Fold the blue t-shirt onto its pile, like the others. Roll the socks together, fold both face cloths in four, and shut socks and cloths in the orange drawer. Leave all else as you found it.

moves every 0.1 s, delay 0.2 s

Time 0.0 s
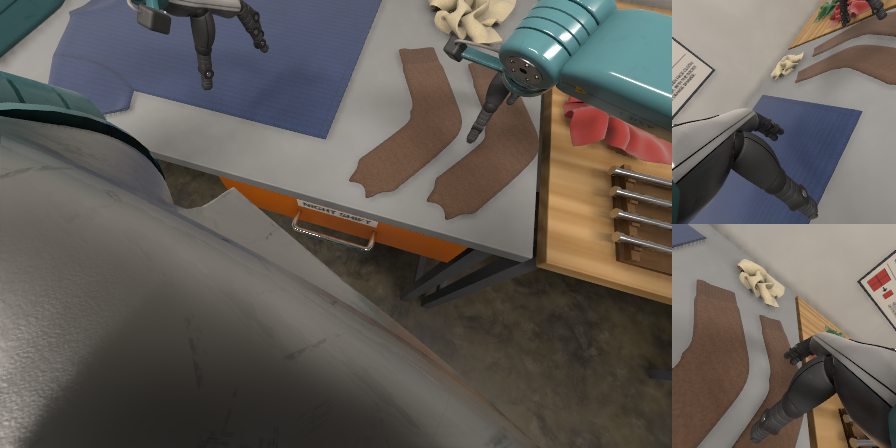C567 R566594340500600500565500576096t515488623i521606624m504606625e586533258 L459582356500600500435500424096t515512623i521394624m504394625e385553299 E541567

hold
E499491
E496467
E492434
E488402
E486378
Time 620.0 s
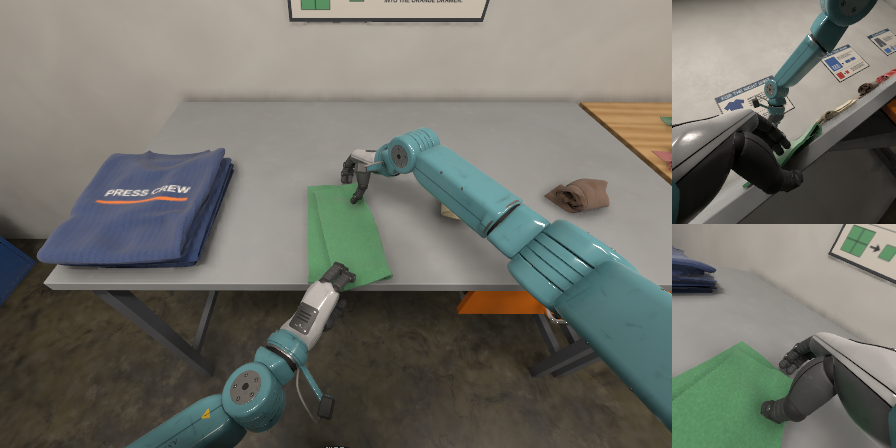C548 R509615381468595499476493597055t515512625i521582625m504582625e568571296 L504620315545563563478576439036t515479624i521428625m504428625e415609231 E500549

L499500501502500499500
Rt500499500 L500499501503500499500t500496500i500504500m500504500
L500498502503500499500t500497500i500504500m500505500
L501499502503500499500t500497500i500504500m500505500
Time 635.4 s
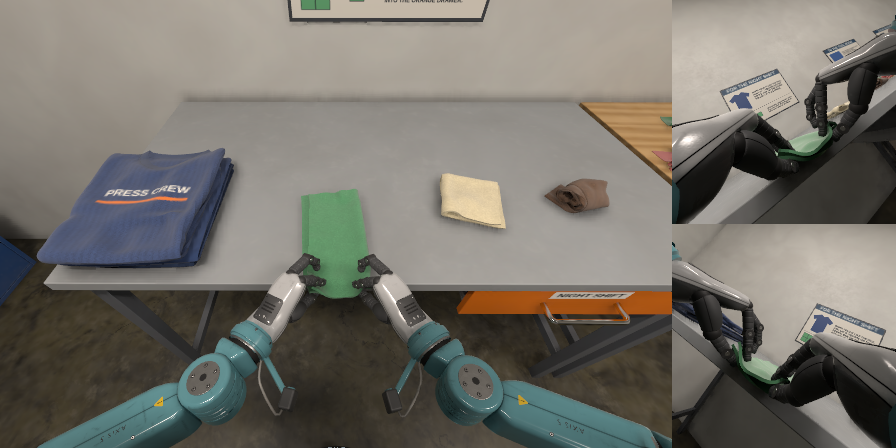C548 R512616315455566560479427565014t515535625i522551626m504576625e606596243 L491617316545566560479573435015t515464626i522446627m504422625e400601237 E500549

Rt503528487i497480491m500491498 L500500500499500500500t504463480i496528486m500514496
R500500500t506540478i495471485m500486497 Lt505460477i493530484m500512496
Rt506538479m500490497 Li491527486m500508498
Ri496472484m500494498 Lt508463479i494529485
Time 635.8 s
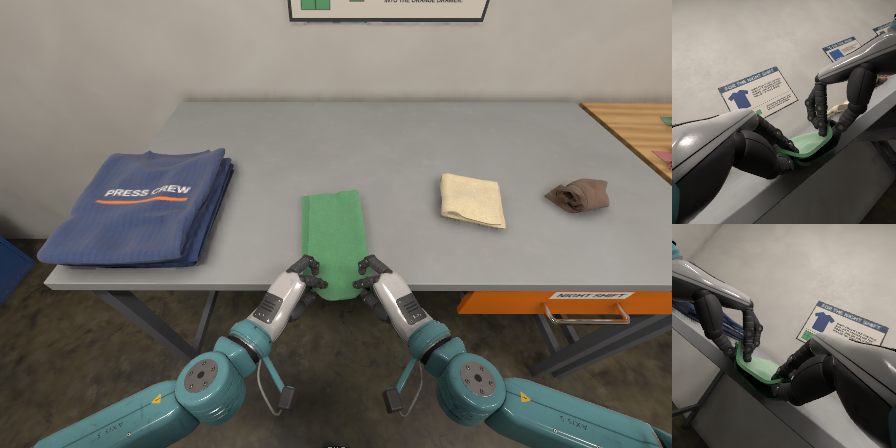C548 R512616315455567559479428566006t513539624i521551626m505570624e607596243 L491616315545567559479572434004t513459624i525448626m504431623e400601237 E500549

Rt508535480m500497499 Li495530484
Lt509462479m500505499
Rt508535480 Li495531483
Rt508535480m500499500
R501500501498501499500t507524488i497482491m500502501 Lm501506498
R502500502495501498500t504498499i499504499m500508503 Lt509462478
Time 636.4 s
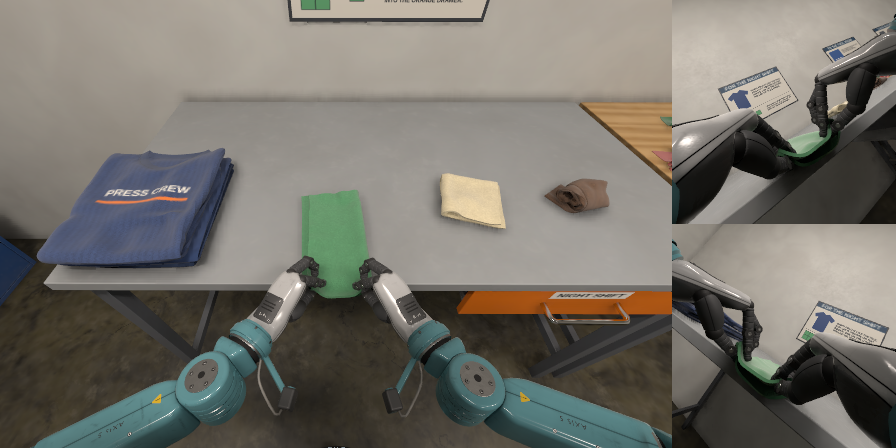C548 R512616315455567559479428566000t512543623i522549625m505561621e606596243 L491616315545567559479572434003t511458624i522447626m504434623e400601237 E500549

R502500502494501497500t503478502i500522500m500513504
R501501501494501497500t504473502i499523500m500511503
R500500501494500497500t503476501i499523499
R500500501493500497500t501490500i499509499 L500500499
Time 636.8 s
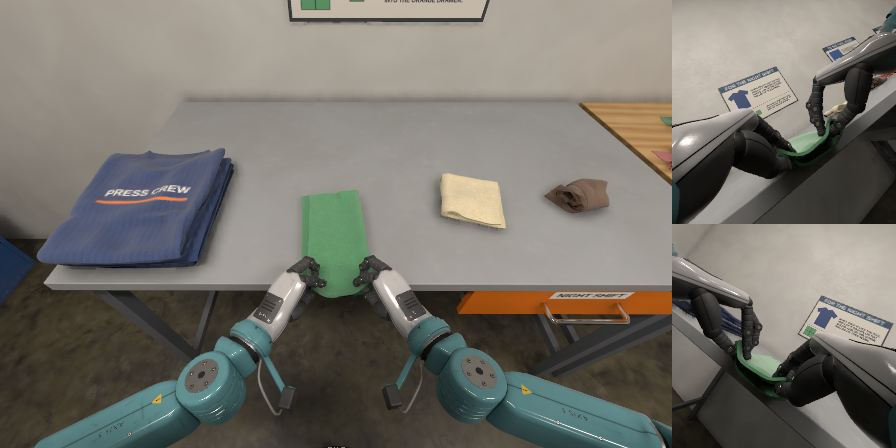C548 R513617316458572555478433571019t514533624i522562626m504571625e607595246 L491617315545567559479572434002t511458624i523447626m505434623e400601237 E500549

R501499500493501497500t500498500i500502500
R500499500494501497500
R500499500494500497500
R500499500494500497500
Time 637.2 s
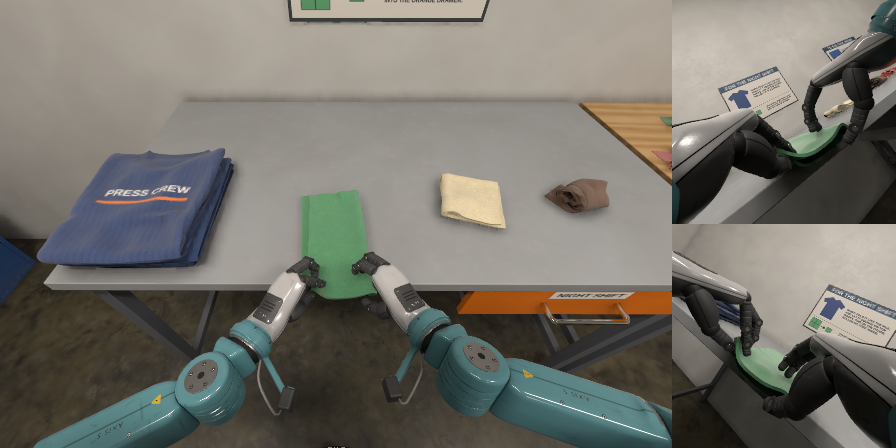C548 R513617315462579548476442577043t516517624i521576625m504575625e607593250 L491616315545567559479572434002t511458624i523447626m505434623e400601237 E500549

R501500500494500497500
R501502500496501498500
R501503500498501498500
R500504500
